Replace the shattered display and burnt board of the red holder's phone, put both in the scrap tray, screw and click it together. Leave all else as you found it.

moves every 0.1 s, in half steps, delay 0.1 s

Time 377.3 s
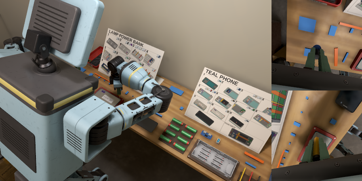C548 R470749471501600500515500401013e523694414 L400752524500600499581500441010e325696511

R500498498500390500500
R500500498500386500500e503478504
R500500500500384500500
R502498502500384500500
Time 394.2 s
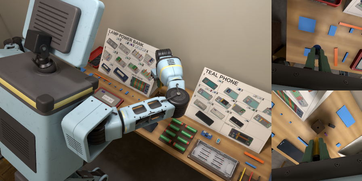C548 R531738474501600499591500542013e536680397 L401752524499600499581500441010e325696511

hold
hold
hold
R496512503
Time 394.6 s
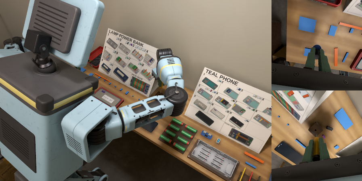C548 R532739476501600499591499542013e535681399 L400752524500600499581500441010e325696511

R491522505
R492524503500502500500
R498518502
R500510502500500500500
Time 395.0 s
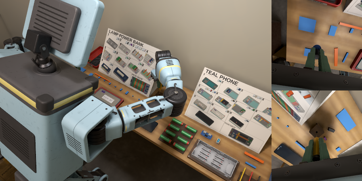C548 R530743477501600499591499541013e534682400 L400752525500600499581500441010e325696511

hold
hold
hold
R500504500
R500510500
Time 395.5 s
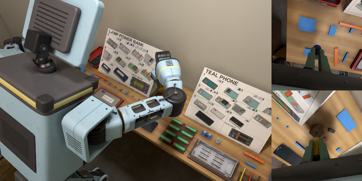C548 R530744477501600499591499541013e534683400 L400752524500600499581500441010e325696511

R498512500
R500510500
R500506500
hold
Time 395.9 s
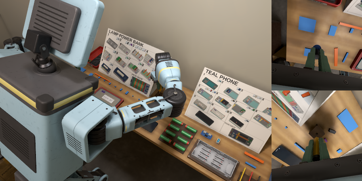C548 R530746477501600499591499541013e534684400 L400752524500600499581500441010e325696511

hold
R500512500
R500522500
R500528500
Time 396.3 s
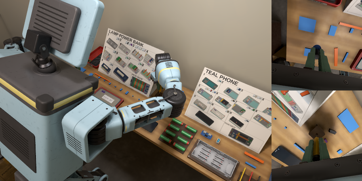C548 R530749477501600499591499541013e534686400 L400752524500600499581500441010e325696511

R500526500e498506502
R500518500
hold
R498500500
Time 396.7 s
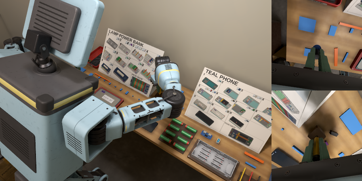C548 R530752477501600499591499542013e533687401 L400752524500600499581500441010e325696511

hold
R500500500500500500537 L502500498
L514500488
L528502473
L548504454
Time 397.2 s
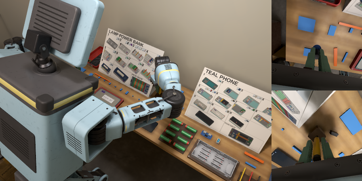C548 R530752477502600499591499542039e533687401 L402752523500600499581500441010e327697512

R500498500 L566504438
R500482500 L578506427
R500460500 L584506424
R500432500 L587506420e594530506
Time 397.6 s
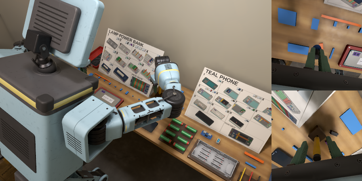C548 R530750477502600499591499541050e534685400 L417753509499600499581500441010e343704514

R503416492 L585506420e597526500
R517426460504506501500 L585506420e600526492
R534452426506514501500 L585504420
R543476403508518503500 L585506418
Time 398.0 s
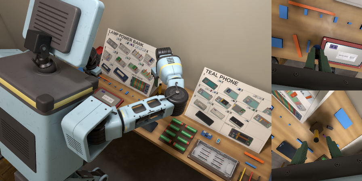C548 R531736474502600500592498540050e536679396 L433754495499600499581500441010e359708513

R545486399510518503500e529490381 L585506420
R545494397510518503500 L583506420e602500473
R543494397508518503500 L582504422e600484472
R544492395508518503500 L584504422e598488462
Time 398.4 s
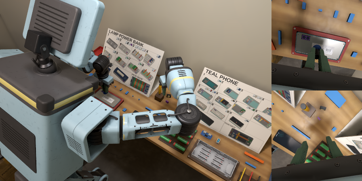C548 R542732450500600508597498526050e543677364 L453756475499600499581500441010e387711506

R545492397510516503500 L584506422e593500449
R543494401508516503500 L578506425e586502444
R540494410508516503500 L571506432
R529494433506512503500 L555504448
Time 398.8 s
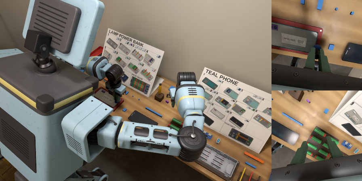C548 R551731428500599514599499513050e540676341 L471757459499600499581500441010e406710494

R520496454504508501500 L537502464
R511500477 L518502484
hold
L500500500
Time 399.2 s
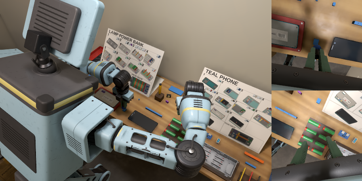C548 R555730419500598517600499508050e538675334 L477757452499600499581500441010e411710490

hold
hold
B500496500
B500490500
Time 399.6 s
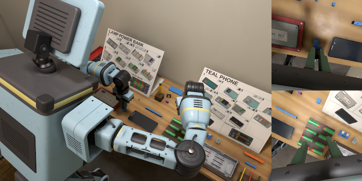C548 R555730419500599517600499508050e538675334 L478757452500600499581500441010e411710490

B500482500
B500476500
B499471499
B499468499
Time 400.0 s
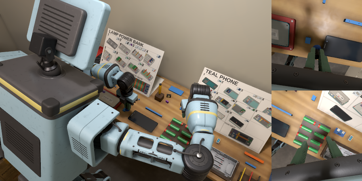C548 R563730413500599517600499508050e546675328 L486757446500600499581500441010e419710484

B499466500
B500467500
R500500500 B500469500
B500473499
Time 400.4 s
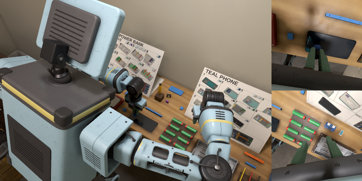C548 R573730406500599517600499508050e554675322 L496757438500600499580500441010e428710477

B499478500
B499484500
B500492500
hold
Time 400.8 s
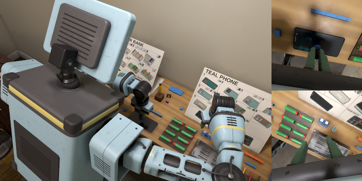C548 R581730400500598517600499508050e563675315 L503757433499600499580500441010e436710471

hold
hold
hold
hold
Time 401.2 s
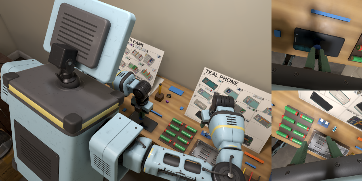C548 R580730400500599517600499508050e563675315 L503757433500600499580500441010e436710471

hold
hold
L502512502
L506526503
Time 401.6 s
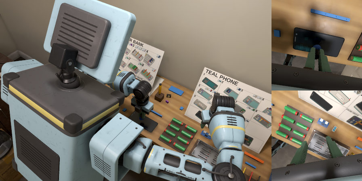C548 R580730400500599517600499508050e563675315 L503758434500600499580500441010e436711471

L508534503500498500500
L508532503
L504526502
L500518502
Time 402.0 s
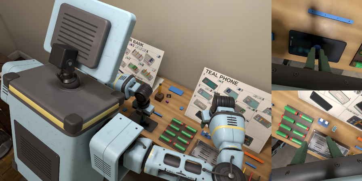C548 R580730400500599517600499508050e563675315 L504764434499600499581500441010e436713470

L500510500
L500504500
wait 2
L500496500
L500486500
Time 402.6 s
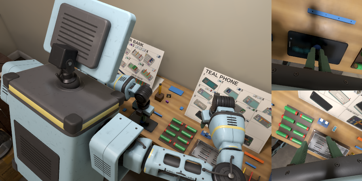C548 R580730400500599517600499508050e563675315 L504766434500600499581500441010e436714469

L500472500
L500464500
L500462500
L500466500
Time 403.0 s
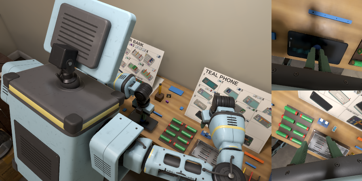C548 R580730400500599517600499508050e563675315 L504760434500600499581500441010e437711470

L500480500
hold
L500500500
hold
L498500502
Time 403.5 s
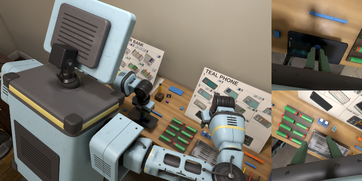C548 R580730400500599517600499508050e563675315 L504756434500600499581500441010e437710471

L487498510
L471498525
L446500544e450502546
L428500557e430502558
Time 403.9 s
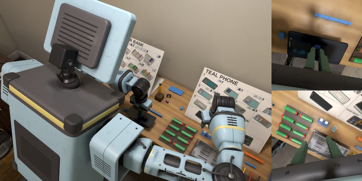C548 R580730400500599517600499508050e563675315 L500756437500600499581500441010e434711473

L417500568e414502560
L413498570e404500554
L410498571e399496550
L408498573e395494545
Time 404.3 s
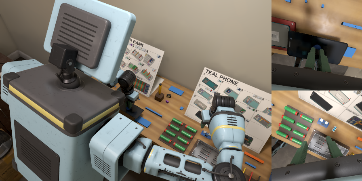C548 R580730400500599517600499508050e563675315 L482756452500600499581499441010e416711485

L410500573e395490537
L410500571e393484531
L417498568
L422500563
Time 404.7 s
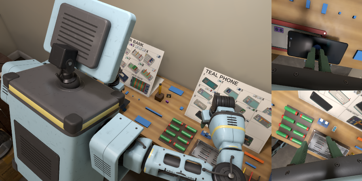C548 R580730400500599517600499508050e563675315 L462755467500600499581499441010e393709494

L439500549
L460498533
L480498516
hold
